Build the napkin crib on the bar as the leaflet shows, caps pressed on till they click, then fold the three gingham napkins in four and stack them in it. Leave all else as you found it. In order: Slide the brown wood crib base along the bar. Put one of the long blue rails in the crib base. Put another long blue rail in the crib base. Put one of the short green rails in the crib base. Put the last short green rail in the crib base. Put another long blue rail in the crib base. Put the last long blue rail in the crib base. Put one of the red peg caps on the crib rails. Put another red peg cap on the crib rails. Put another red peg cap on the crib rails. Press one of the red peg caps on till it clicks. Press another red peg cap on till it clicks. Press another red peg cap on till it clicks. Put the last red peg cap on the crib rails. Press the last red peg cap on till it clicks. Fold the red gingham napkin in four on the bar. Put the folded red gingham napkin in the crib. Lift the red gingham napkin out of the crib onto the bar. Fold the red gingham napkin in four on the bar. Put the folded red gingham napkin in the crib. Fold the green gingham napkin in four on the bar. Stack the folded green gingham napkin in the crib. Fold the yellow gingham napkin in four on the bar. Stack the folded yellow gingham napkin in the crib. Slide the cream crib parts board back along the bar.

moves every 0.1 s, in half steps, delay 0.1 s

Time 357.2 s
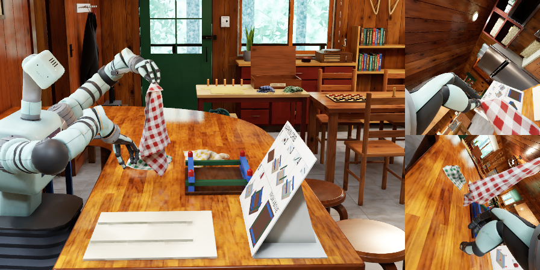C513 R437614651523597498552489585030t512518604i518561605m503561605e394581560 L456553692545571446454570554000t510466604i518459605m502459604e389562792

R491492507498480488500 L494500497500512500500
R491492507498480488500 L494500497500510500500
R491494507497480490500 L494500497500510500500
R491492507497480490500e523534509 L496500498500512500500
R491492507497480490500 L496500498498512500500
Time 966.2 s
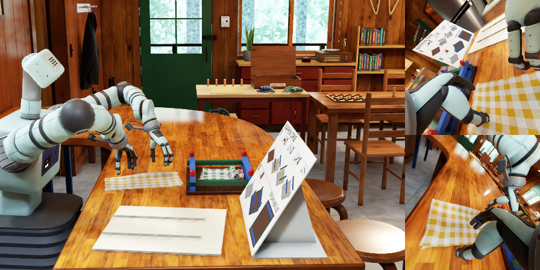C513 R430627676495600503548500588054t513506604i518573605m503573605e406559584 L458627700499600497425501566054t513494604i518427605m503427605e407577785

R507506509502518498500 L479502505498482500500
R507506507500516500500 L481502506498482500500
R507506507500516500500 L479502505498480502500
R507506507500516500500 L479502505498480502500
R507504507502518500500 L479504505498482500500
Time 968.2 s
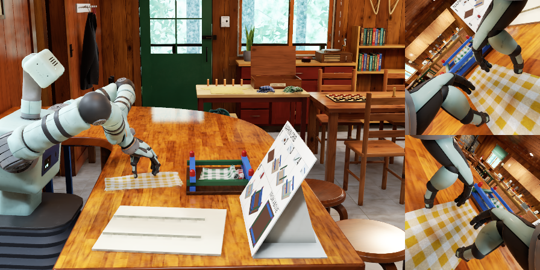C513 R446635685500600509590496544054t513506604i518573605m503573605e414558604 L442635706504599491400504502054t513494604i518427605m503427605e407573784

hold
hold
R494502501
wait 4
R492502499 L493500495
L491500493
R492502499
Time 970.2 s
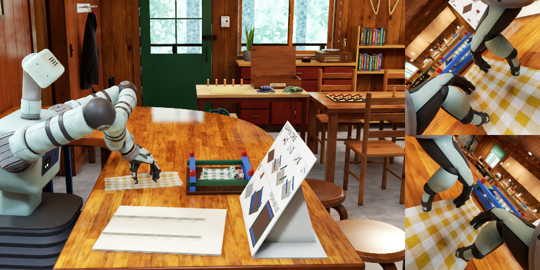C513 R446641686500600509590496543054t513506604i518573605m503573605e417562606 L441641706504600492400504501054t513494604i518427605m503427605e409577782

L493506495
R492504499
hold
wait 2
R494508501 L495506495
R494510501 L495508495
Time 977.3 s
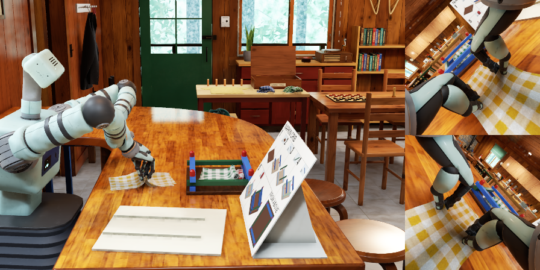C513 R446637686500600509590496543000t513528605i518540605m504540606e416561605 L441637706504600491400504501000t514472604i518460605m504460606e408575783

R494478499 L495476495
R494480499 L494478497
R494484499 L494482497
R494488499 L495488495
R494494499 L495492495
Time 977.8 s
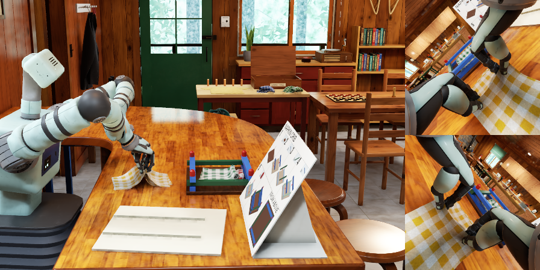C513 R446631686500600509590496543000t513528605i518540605m504540606e413557605 L441631706504600491400504500000t514472604i518460605m504460606e406571783

hold
R494502499
hold
hold
R492494499 L495490495
R492484499 L495480495
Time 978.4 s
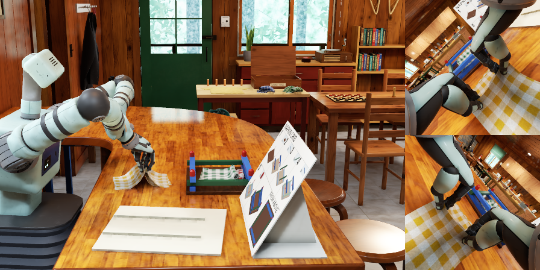C513 R446630686500600509590496543000t513528605i518540605m504540606e413556604 L441630706503600491400504500000t514472604i518460605m504460606e406570783

R494474499 L494472497
R496468499 L494466497
R496466499 L494464497
R496466499 L497462496
R496466499 L501464496500502500500
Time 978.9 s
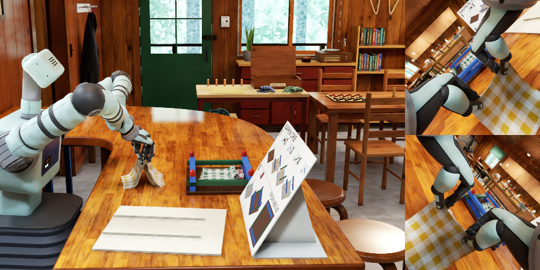C513 R447622686500600509590496543000t513528605i518540605m504540606e410552603 L442622706504600491400504500000t514472604i518460605m504460606e403566784

R498464498500502498500 L504464497
R504466499500504498500 L508466497500504498500
R508468499500506498500e509510505 L513468496501506496500
R510470499500506498500e511510507 L517470496500506498500
R512472500500506498500 L518472498500508498500
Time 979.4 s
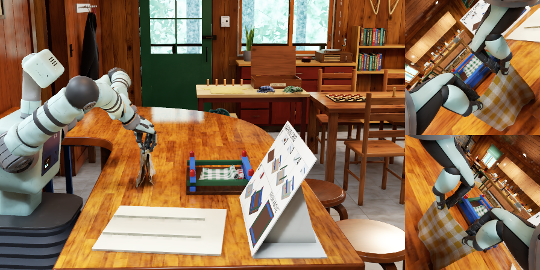C513 R449613686501600509592495540000t513528605i518540605m504540606e406547602 L446612706505599491400505504000t514472604i518460605m504460606e400563785

R516472498502508496500 L520476499502508496500
R520476499501508496500 L525480497501508496500
R525484497501508496500 L527486495501506496500
R527492497501508496500 L531492498501506496500
R529496498501508496500 L533496496500508498500
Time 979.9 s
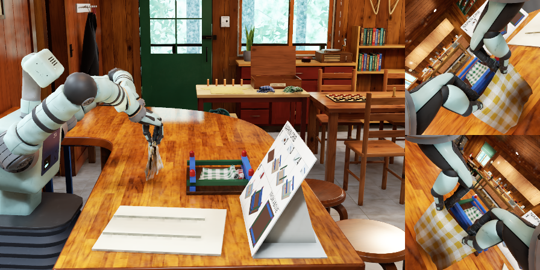C513 R456606686505599510594492533000t513528605i518540605m504540606e404545603 L454607706507599492401508511000t514472604i518460605m504460606e400563785

R531498498501508496500 L531498498500508498500
R531500498501508496500 L531500498501506496500
R531502498501506496500 L531500498501506496500
R531502498501506496500 L531500498501506496500
R529502498501506494500 L532502498501506496500
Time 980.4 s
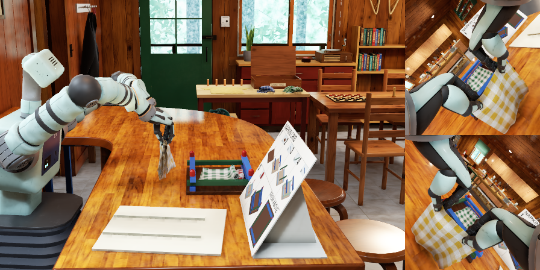C513 R466606686509599510596489527000t513528605i518540605m504540606e407546606 L464606706509599491402510517000t514472604i518460605m504460606e403567785

R529506498499504494500 L533504496501504494500
R529508498499502494500 L531504496501502494500
R529510498501502494500 L529506498501502494500
R529510498501500492500 L529508498501502492500
R527510497501500492500 L531510496501500492500
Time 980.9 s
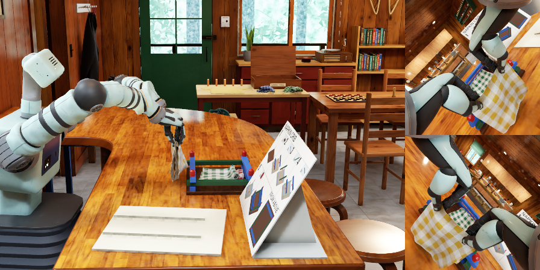C513 R476607686514599510596484524000t513528605i518540605m504540606e410550608 L474607706513599492403515520000t514472604i518460605m504460606e406570783

R527512497501500492500 L531510498501500492500
R529512498501500492500 L529510498499500492500
R527514497501500494500 L529512498499500492500
R525516497499500494500 L529514498501500492500
R525518497499500492500 L527516497501500492500
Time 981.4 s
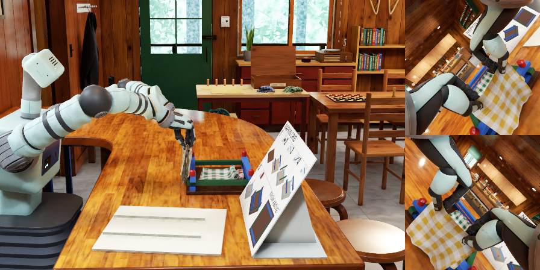C513 R485610685520597511595478524000t513528605i518540605m504540606e413554610 L484610706520598491404521520000t514472604i518460605m504460606e409574781

R525518497501500492500 L527518497501500494500
R525520497501500494500 L527518497501500494500
R525520497501500494500 L527520497501500492500
R523522497499500494500 L527520497501500492500
R521524497499500492500 L525522497501500494500
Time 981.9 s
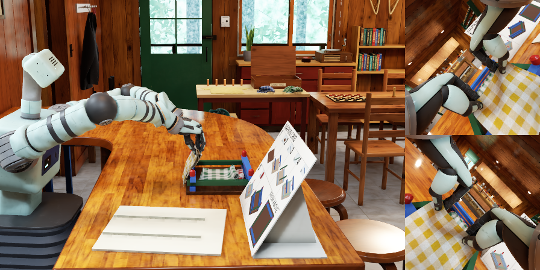C513 R495614685526596511593472524000t513528605i518540605m504540606e416560611 L493614706526596492406527521000t514472604i518460605m504460606e413579779

R520526499501500492500e528556536 L523524497501500494500
R521526497501500494500 L523524497501500494500e531534462
R519524496499500494500 L523524497501500494500e529532461
R516526498 L523522497501500494500
R514528498500500498500 L523524497501500494500
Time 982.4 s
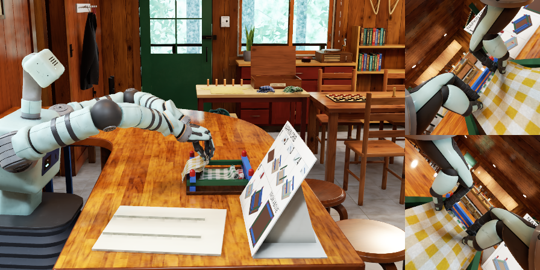C513 R503620685532594511591467524000t513528605i518540605m504540606e419565614 L502620706531595492408532521000t514472604i518460605m504460606e416583776

R512526500500500498500 L524522499
R512526502 L523520497500500498500
R510528503500498500500 L521520495500500498500
R505530505502498500500 L519522492500502498500
R501530506504500502500 L517522490500504498500
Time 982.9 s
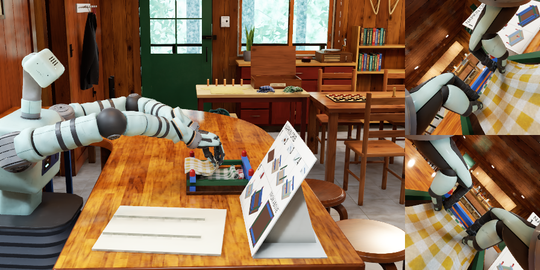C513 R512625685534593511590464524000t513528605i518540605m504540606e422572618 L510625706534594493409535520000t514472604i518460605m504460606e419588772

R499530508506500503500 L516520488
R495530511 L512520485
R492530513507500505500 L508522483500506498500
R488526515 L504522480
R480524514509500505500 L499518478
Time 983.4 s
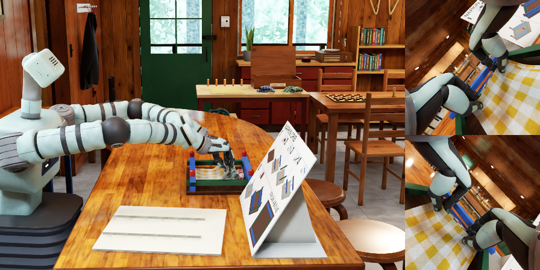C513 R521629685535593511590463524000t513528605i518540605m504540606e424579624 L519630706536593492409537521000t514472604i518460605m504460606e422592767

R472520515 L489514476
R464516514 L481510475502508500500
R458512513 L477508475
hold
hold
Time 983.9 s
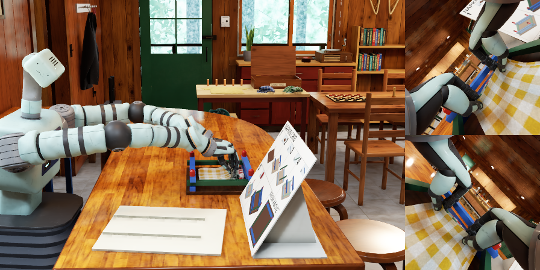C513 R524631685536593511589463525000t513528605i518540605m504540606e424584627 L523632706537593493410538520000t514472604i518460605m504460606e423594764

R454510514
Lt502472487
hold
R452508514
hold
hold
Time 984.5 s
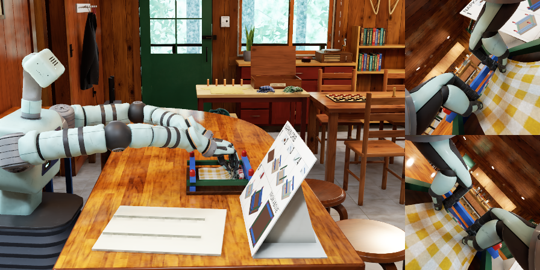C513 R524631685536593511589463525000t513528605i518540605m504540606e424584628 L523632706537593493410538520000t514472604i518460605m504460606e423594764

hold
R450508516509500505500e503554525 L467504472
hold
R452512514511502507500 L469506472
R452512516
hold
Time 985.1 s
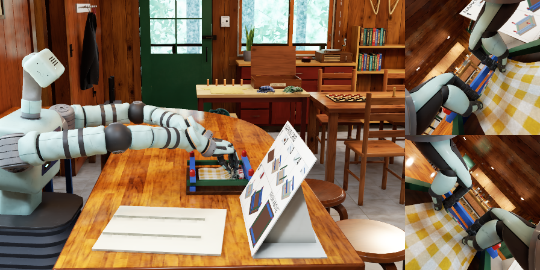C513 R524631685536593510589462525000t513528605i518540605m504540606e425585626 L523632706537593493410538520000t514472604i518460605m504460606e423594764

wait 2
Rt502527488i498484491m500491494 L471504472t502474489i497518491m500509495
R451510518513500508500t501514495i499497498m500502498 Lt500486495i499506497m499499498
Rt500497499i500515502m499515500 L472506470t499501499i500489501m499489500
R451512518t499489500i500519500m499517500 L472506470t499507500i500484501m499486500
Rt499486501i500519500m499514500 L472506470500510502500t499510501i500482500m500487499
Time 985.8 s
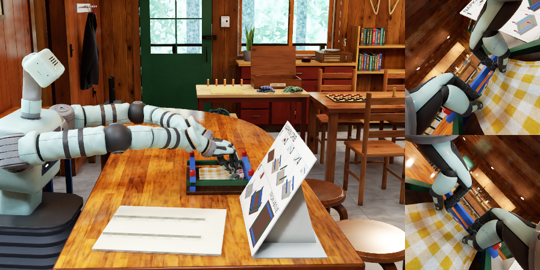C513 R524631685536593511589462525001t514530604i517544605m504545605e425585626 L524632706537593493410538520001t514470604i518458605m503456605e423594764

Rt499490501i500511499m500510500 Lt499508501i500489500m500490500
Rt500496500i500504500 Li500496500m500495500
Lt500501500
hold
hold
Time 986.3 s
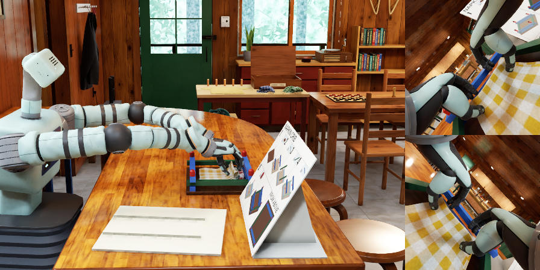C513 R524631685536593511589462525031t513518604i518561605m504561605e425585626 L524632706537593493410538520025t513480604i518442606m503443605e423594764

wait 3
R449512522 L466504467
R447512524
hold
hold
R449506522 L468500468
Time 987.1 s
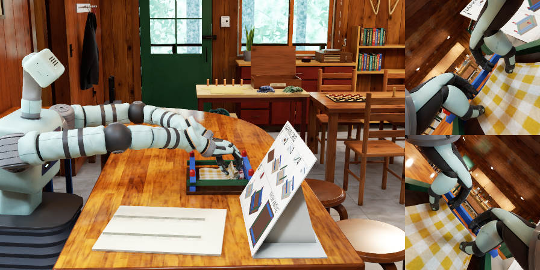C513 R524631685536592511589462525031t513518604i518561605m504561605e425585626 L524632706537593493410538520025t513480604i518442606m503442605e423594764

R449498522 L468492468
R447490522 L468482470
R445486523 L467476472
R443484523509498507500 L465476471t500499500
R443486521 L465476473
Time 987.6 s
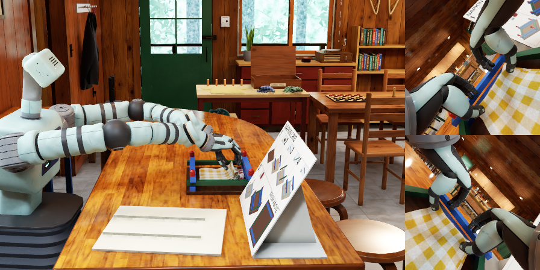C513 R523625685537592511589462524031t513518604i518561605m504561605e424582624 L523626706537593493410538520025t513480604i518442606m503442605e423592764

R441490519507498507500e501518524 L463476477
R438492514 L460478479502508502500
R438492510 L462480485
R440494509505498507500 L461480487
R441496507 L461482487
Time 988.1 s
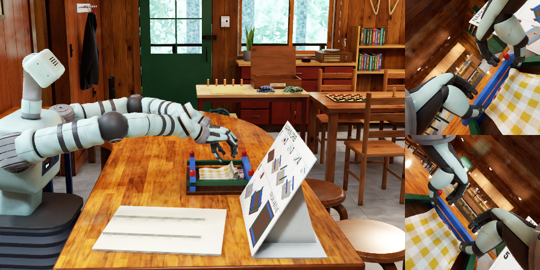C513 R518618683537592511589461524031t513518604i518561605m504561605e423575619 L521619709537593493410538520024t513479604i518442606m503442605e421588767

R443496505503498506500 L461482489
R449498504 L465484490502506500500
R455500502501496504500 L469488490
R461504505 L471494486
R467506506e513526528 L474496485
